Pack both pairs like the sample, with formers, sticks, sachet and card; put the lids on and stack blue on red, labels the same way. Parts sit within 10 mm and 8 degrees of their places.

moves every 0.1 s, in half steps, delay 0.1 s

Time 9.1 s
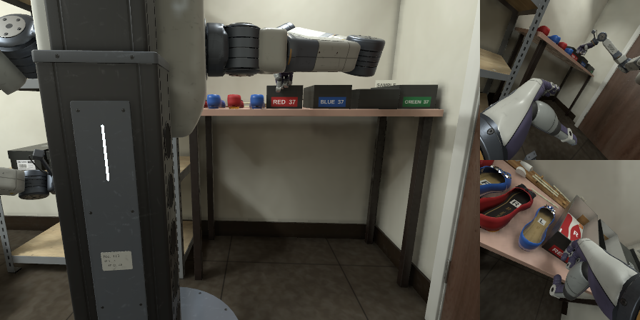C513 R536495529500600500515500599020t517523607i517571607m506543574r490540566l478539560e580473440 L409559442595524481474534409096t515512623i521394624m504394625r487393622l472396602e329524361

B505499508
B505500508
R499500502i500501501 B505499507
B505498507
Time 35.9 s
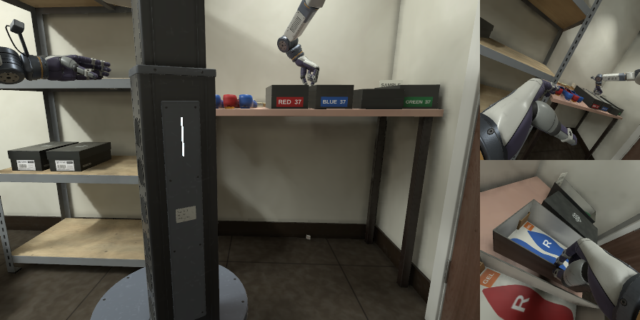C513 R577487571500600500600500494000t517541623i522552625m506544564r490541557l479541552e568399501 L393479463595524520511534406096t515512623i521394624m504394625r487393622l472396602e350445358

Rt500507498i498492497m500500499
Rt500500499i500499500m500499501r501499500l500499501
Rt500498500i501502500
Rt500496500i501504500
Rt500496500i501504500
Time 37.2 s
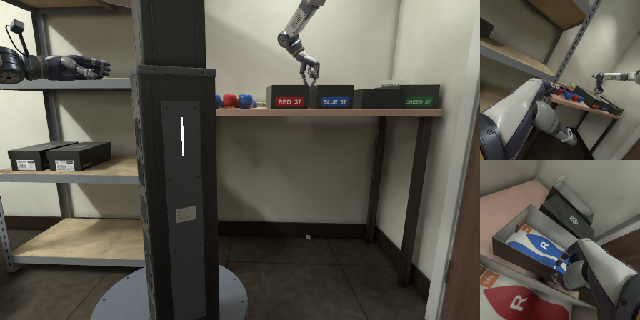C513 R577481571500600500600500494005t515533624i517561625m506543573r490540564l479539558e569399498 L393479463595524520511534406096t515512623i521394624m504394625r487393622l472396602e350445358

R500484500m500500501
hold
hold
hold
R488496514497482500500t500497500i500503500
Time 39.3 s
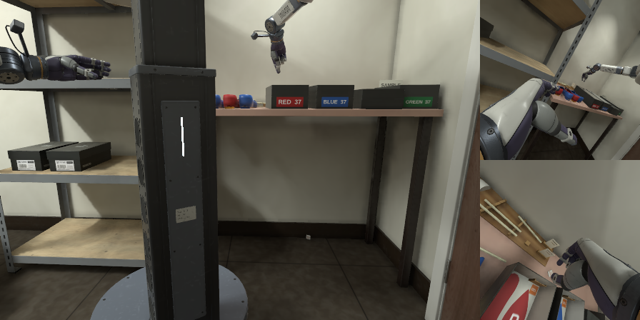C513 R545464609524597501497500600009t515530625i515564625m506543574r490540566l479539560e564397509 L393479463595524520511534406096t515512623i521394624m504394625r487393622l472396602e350445358

R454480551503432490500
R454480551504430491500
R453480552506430492500
R456478552507430493500
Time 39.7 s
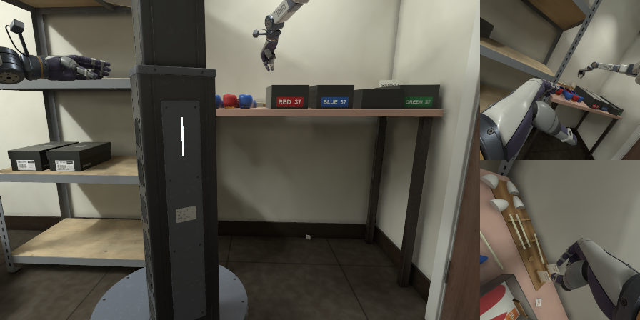C513 R535460619526595514452500587009t515530625i515564625m506543574r490540566l479539560e560396516 L393479463595524520511534406096t515512623i521394624m504394625r487393622l472396602e350445358

R456480552507430493500
R457480550507430493500
R457480550509430494500e442500564
R456480552511430495500e427502571
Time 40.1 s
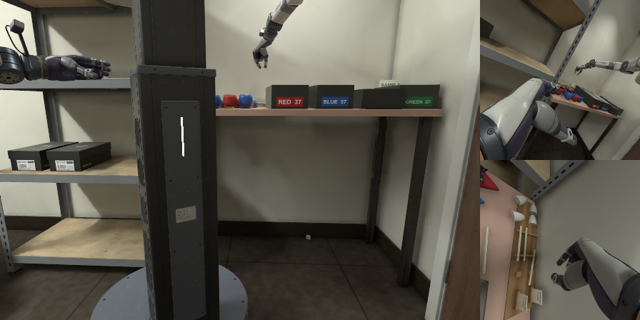C513 R526456630520593530417500556009t515530625i515564625m506543574r490540566l479539560e552396526 L393479463595524520511534406096t515512623i521394624m504394625r487393622l472396602e350445358

R457480550510434497500
R465486539508446499500
R475490529506462499500
R490496515504480498500
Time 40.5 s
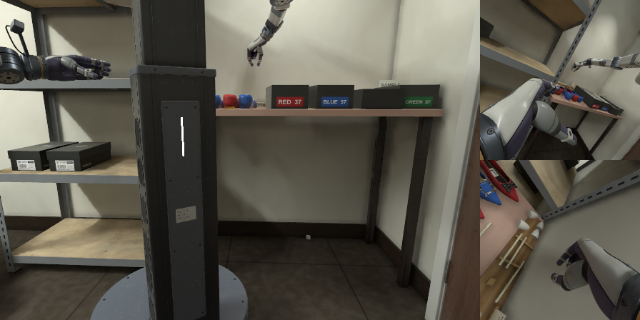C513 R517452640506591542401500514009t515530625i515564625m506543574r490540566l479539560e536397540 L393479463595524520511534406096t515512623i521394624m504394625r487393622l472396602e350445358

hold
hold
R506498499500500500500
hold
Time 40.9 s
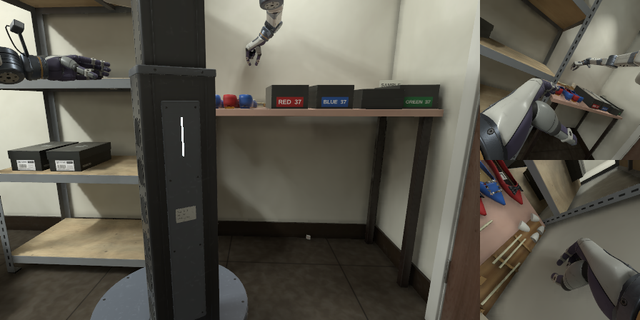C513 R515451642503590544400500505009t515530625i515564625m506543574r490540566l479539560e529399544 L393479463595524520511534406096t515512623i521394624m504394625r487393622l472396602e350445358

hold
hold
R500504500 L500502500
R500512500e500510500 L500510500e500510500
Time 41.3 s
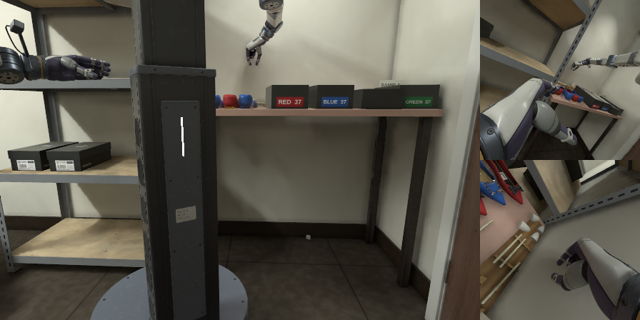C513 R516451642502590544400500505009t515530625i515564625m506543574r490540566l479539560e528399544 L393479463595524520511534406096t515512623i521394624m504394625r487393622l472396602e350445358

R500524500e500522500 L500524500e500524500
R500536500e501536498 L500536500e498536499
R499544502e500544500 L500546500e500544500
R500554500e497550500 L500554500e503550502
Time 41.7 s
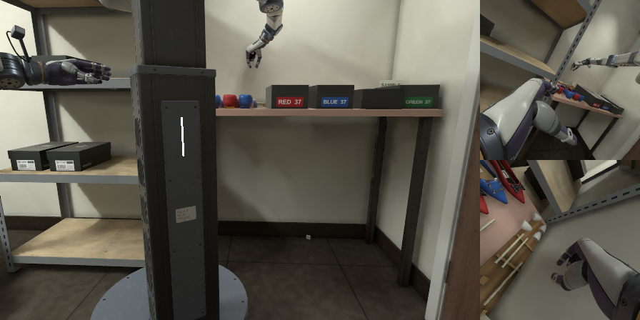C513 R516456642502590544400500505009t515530625i515564625m506543574r490540566l479539560e528403544 L393484463595524520511534406096t515512623i521394624m504394625r487393622l472396602e350449358

R500554500e497550500 L500554500e505552503
R500550500e500548500 L500548500e502548501
R499544502e500546500 L500544500e498544499
R500544500e500546500 L500544500e498544499
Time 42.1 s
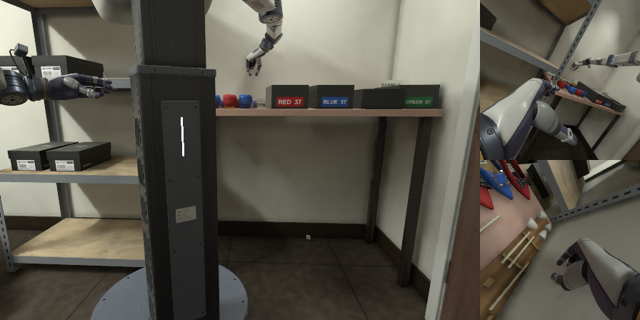C513 R516466642502590544400500505009t515530625i515564625m506543574r490540566l479539560e528413544 L393494463595524520511534406096t515512623i521394624m504394625r487393622l472396602e351459358

R500544500e500544500 L500546500e500544500
R500542500e500542500 L500542500e500542500
R500542500e500542500 L500542500e500542500
R500542500e500542500 L500542500e500544500
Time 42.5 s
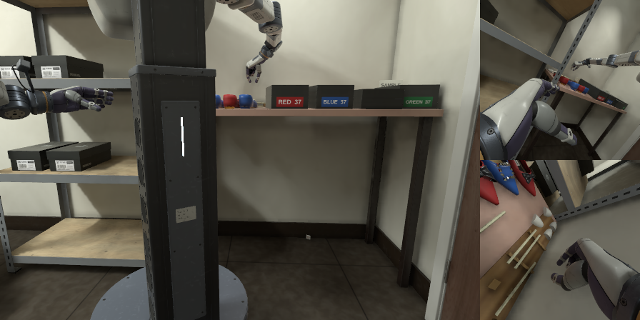C513 R516475642503590544400500505009t515530625i515564625m506543574r490540566l479539560e528422544 L393503463595524520511534406096t515512623i521394624m504394625r487393622l472396602e351468358

R500544500e500544500 L500544500e500544500
R500542500e500544500 L500542500e500544500
R500542500e500544500 L500542500e500542500
R500542500e501542498 L500542500e500542500
